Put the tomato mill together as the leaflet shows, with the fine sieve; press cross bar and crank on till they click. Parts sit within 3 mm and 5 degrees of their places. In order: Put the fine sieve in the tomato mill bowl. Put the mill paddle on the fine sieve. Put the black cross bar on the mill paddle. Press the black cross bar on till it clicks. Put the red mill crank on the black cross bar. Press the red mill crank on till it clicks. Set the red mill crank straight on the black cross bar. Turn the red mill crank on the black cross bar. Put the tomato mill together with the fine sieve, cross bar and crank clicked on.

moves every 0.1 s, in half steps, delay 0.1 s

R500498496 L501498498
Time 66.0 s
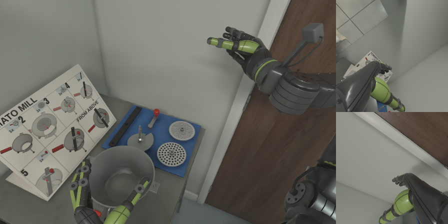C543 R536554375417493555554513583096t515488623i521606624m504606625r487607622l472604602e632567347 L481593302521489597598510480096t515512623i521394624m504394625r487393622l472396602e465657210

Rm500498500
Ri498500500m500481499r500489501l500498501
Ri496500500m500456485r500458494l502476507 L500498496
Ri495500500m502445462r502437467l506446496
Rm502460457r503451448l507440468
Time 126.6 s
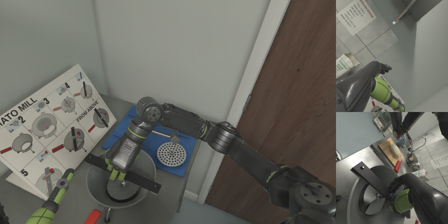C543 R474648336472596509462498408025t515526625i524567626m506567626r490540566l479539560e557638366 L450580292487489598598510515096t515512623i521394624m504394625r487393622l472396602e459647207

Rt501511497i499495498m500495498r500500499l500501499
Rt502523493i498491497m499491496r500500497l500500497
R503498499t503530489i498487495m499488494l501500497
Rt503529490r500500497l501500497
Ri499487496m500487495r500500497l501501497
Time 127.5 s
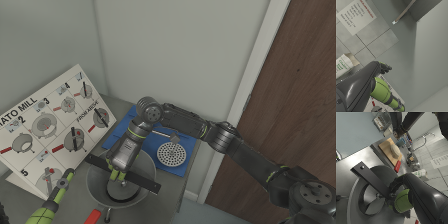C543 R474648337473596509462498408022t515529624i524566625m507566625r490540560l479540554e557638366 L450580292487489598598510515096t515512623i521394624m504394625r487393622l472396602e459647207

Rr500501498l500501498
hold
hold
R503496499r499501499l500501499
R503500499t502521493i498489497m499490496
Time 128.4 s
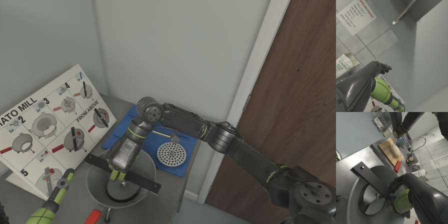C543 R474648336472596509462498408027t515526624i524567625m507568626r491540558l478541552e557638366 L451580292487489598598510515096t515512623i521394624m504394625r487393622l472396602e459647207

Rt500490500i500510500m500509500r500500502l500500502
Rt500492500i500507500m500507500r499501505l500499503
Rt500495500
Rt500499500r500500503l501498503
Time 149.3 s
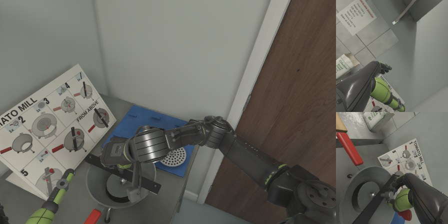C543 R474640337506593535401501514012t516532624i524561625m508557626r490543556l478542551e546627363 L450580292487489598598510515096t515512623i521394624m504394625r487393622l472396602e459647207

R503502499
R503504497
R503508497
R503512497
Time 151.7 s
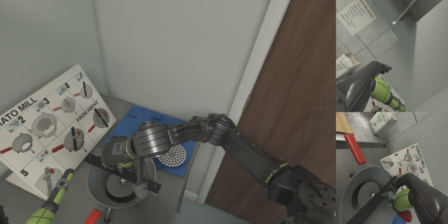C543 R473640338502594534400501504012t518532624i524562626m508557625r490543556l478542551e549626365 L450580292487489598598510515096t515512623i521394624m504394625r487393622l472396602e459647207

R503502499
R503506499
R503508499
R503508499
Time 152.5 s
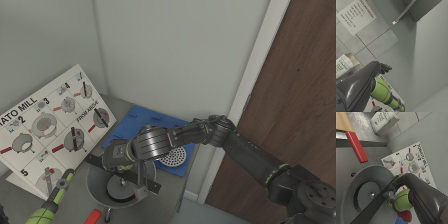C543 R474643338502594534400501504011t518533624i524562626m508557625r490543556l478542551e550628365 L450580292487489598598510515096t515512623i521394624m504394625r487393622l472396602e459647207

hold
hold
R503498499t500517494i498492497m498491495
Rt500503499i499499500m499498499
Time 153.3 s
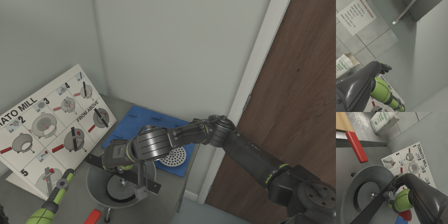C543 R474643338502594534400501505021t517528625i525566626m509562626r490543556l478542551e550628365 L450580292487489598598510515096t515512623i521394624m504394625r487393622l472396602e459647207

Rt498491500i499507500m498513500r500498506l500498505
Rt498496500m498506500r500499504l500499504
Rm499500500r500499507l501498504
Rt499501500l501499503
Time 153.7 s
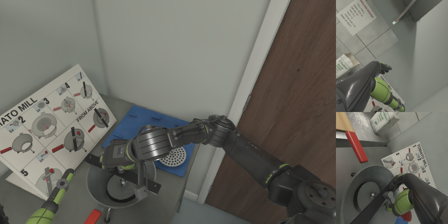C543 R474643338502594534400501505039t515520625i524574626m507574625r490541562l478539556e550628365 L450580292487489598598510515096t515512623i521394624m504394625r487393622l472396602e459647207

Rr500499503
Rr500500502l500500502
R503490499
R503476499l500500501
R498464499499498502500
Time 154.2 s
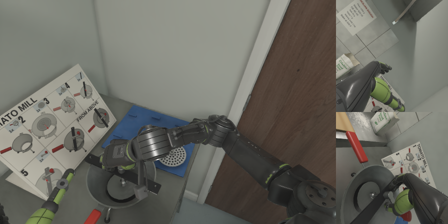C543 R474643338502594534400501504038t515520625i524573626m507574625r490540566l478539559e550627365 L450580292487489598598510515096t515512623i521394624m504394625r487393622l472396602e459647207

R494466498497498507500
R490476498492500514500
R486488498489498521500
R483496499490498524500
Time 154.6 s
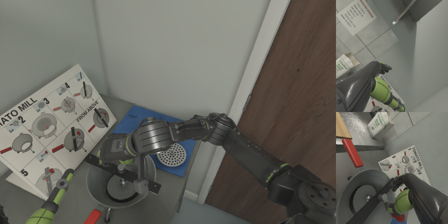C543 R471636337495595530400494504038t515520625i524573626m507574625r490540566l478539559e551627366 L450580292487489598598510515096t515512623i521394624m504394625r487393622l472396602e459647207

R484502497491498522500
R488504497491498516500
R494510498496500509500
R501516498
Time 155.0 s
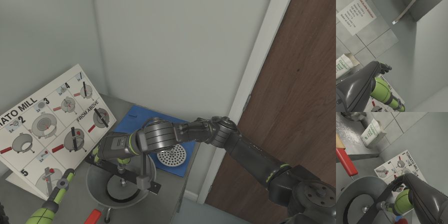C543 R467637337482596523402481503038t515520625i524573626m507574625r490540566l478539559e554631366 L450580292487489598598510515096t515512623i521394624m504394625r487393622l472396602e459647207

R503522497
R502530501t502499500
R499538502t504497501
R498544506499500497500
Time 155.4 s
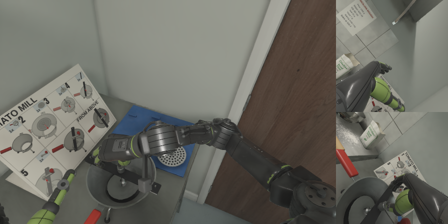C543 R468638336480595524402478503035t511524623i524573626m507574625r490540566l478539559e554632366 L451580292487488598598510515096t515512623i521394624m504394625r487393622l472396602e459647207

R498552506t507495502
R497558507t509494502
Rt511492503
R493548512t514490504
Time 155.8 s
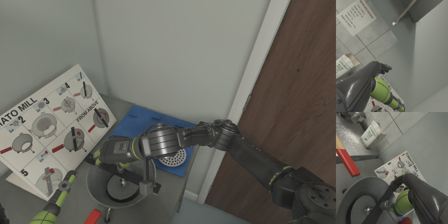C543 R469638335480595524402478503032t508527622i524573626m507574625r490540566l478539559e554633366 L452579291487488598598510515096t515512623i521394624m504394625r487393622l472396602e459647207

R491528511t515488504
R493510510t516487504
R499496506500500496500t516487503
R508490501503502493500
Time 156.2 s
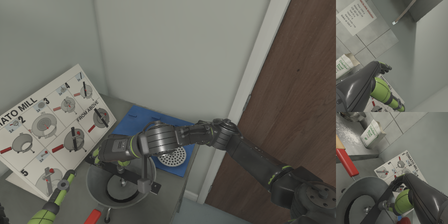C543 R468637336482595524402480503035t515523624i524573626m507574625r490540566l478539559e553631366 L451580292487489598598510515096t515512623i521394624m504394625r487393622l472396602e459647207

R521492496509504484500t508491501e486472498
R530496491513506479500t503495500
R527500492512506481500t493503499
R519508497509504484500t490507499
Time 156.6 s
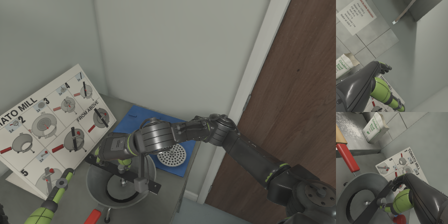C543 R472637336495595531400493506046t525513626i524573626m507574625r490540566l478539559e549626365 L450580292487489598598510515096t515512623i521394624m504394625r487393622l472396602e459647207

R511518500504504491500t491507499
R504524500502502496500
R503526499
R503520499
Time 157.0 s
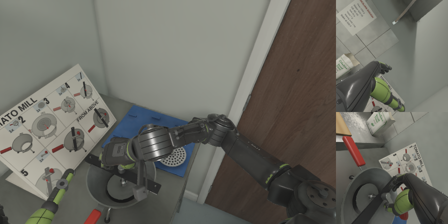C543 R474641336501594534400498508039t515520625i524573626m507574625r490540566l478539559e549627365 L450580292487489598598510515096t515512623i521394624m504394625r487393622l472396602e459647207

R503510499
hold
hold
Rt500506500i500494500m499495500
hold
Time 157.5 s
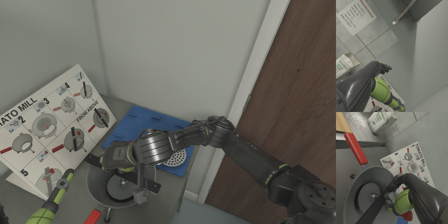C543 R474643336501594534400498508038t515520625i524573626m507573625r490540566l478539559e550628365 L450580292487489598598510515096t515512623i521394624m504394625r487393622l472396602e459647207

Rt500506500i500494500m500495500
Rt500506500i500494500m500495500
Rt500505500i500494500m500495500
Rt500505500i500493500m500495500
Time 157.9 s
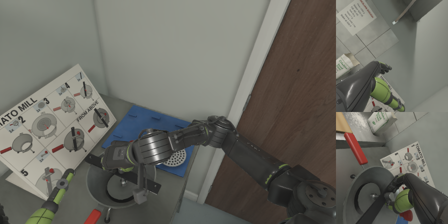C543 R474643336501594534400498508024t515527625i524566626m506567625r490540566l478539559e550628365 L450580292487489598598510515096t515512623i521394624m504394625r487393622l472396602e459647207

Rt500506500i500493500m500495500
Rt500501499i500498499m500495500
Rm500495500
Rt500508498i499494498m500499499
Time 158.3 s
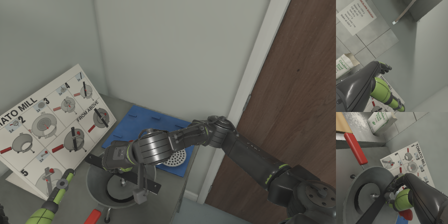C543 R474643336501594534400498508016t515529625i524561626m506561626r490540566l478539559e550628365 L450580292487489598598510515096t515512623i521394624m504394625r487393622l472396602e459647207

Rt501520494i498489497m500495497r500500498l501501499
Rt502526492i498487497m499493496r500500497l501501497
R503496499503500499500t503524492i498487496m499491496
R502494496505500498500i497486495r500500497l500500497
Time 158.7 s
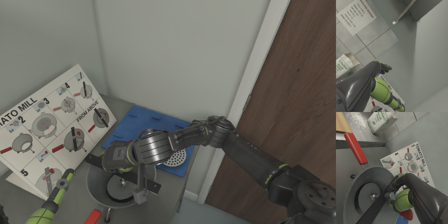C543 R474643336501594534400498508013t514533624i525560626m506561625r490541564l479540557e549628365 L450580292487489598598510515096t515512623i521394624m504394625r487393622l472396602e459647207

R500492496508500497500m500490495r500500497
R500488496510500498500t503523492i497486495m500489495r500500497l500500498
R500488496507500499500t503525491i497485495r500500497l501501498
Rt503528489i496484494m500488494l501501498
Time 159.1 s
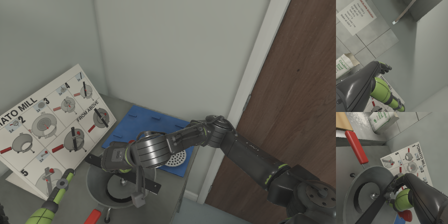C543 R473642336503592539400500508012t515533625i525559626m506561625r490540561l479540554e547626364 L450580292487489598598510515096t515512623i521394624m504394625r487393622l472396602e459647207

Rt504529488i496483493m500487493r500501497l500501498
hold
Rl500501499
Rr499501498l500501499
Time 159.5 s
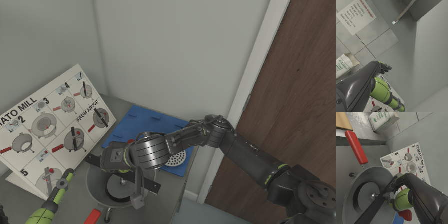C543 R473642336503592539400500508012t515533625i525559626m507561625r491541558l479541552e547626364 L450580292487489598598510515096t515512623i521394624m504394625r487393622l472396602e459647207

hold
R503498499500502500500
R503500499500504500500
R503504499499506502500
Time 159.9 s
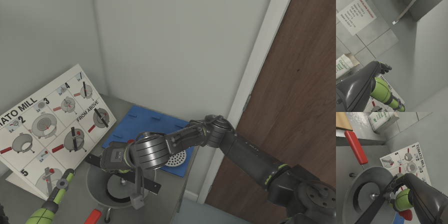C543 R473642336503592539400500509012t515533625i526559626m507561625r490542556l478542551e547626364 L450580292487489598598510515096t515512623i521394624m504394625r487393622l472396602e459647207

R503506499501506503500
hold
hold
hold
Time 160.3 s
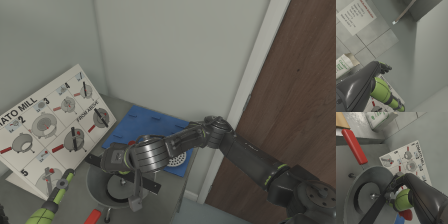C543 R473643336504592539401499512012t515533625i525559626m507561625r490542556l478542551e547627363 L450580292487489598598510515096t515512623i521394624m504394625r487393622l472396602e459647207

hold
Rt504523492i496488496m499490495r500501500
Rt501508498i499496499m500496499
Rt500499500i500501500m500501500r500499500
Rt500497500i501503500m500503500r500499500
Rt500496499i500505499m500505499
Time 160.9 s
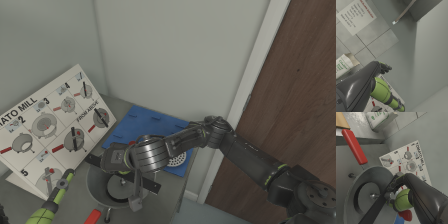C543 R473643336504592539401499512015t515531625i526560626m507562626r490542556l478542551e547627363 L450580292487489598598510515096t515512623i521394624m504394625r487393622l472396602e459647207

Rt500488499i500515499m500514499r500500503l501498502
Ri499512499m500511499r500499504l501497503
Rt500494500i498507500m500505500r500499507l500498505
hold
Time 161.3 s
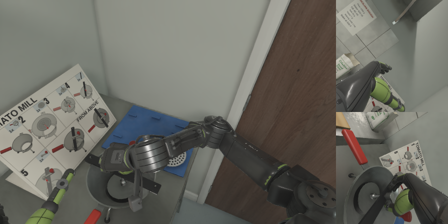C543 R473643336504592539401499512039t515519624i525574625m507574625r490540561l479539555e547627363 L450580292487489598598510515096t515512623i521394624m504394625r487393622l472396602e459647207

Rr500500504l500500502
Rt500501500r500500502l500500502
Rr500500502
R503494499l501500502
R503474499l501500502
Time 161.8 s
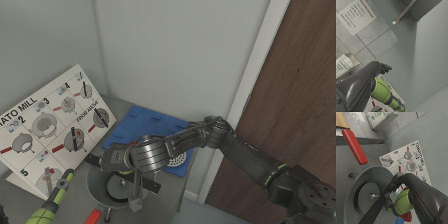C543 R473643336504592539401499512038t515520624i524574626m507573625r490540566l478539558e547627363 L450580292487489598598510515096t515512623i521394624m504394625r487393622l472396602e459647207

R506452501499498502500t500494500i500506500m500506500
R523432508497494503500t500488500i500512500m500513500
R540424517495488507500e541454531
R555426524493482510500t500493500e569454542
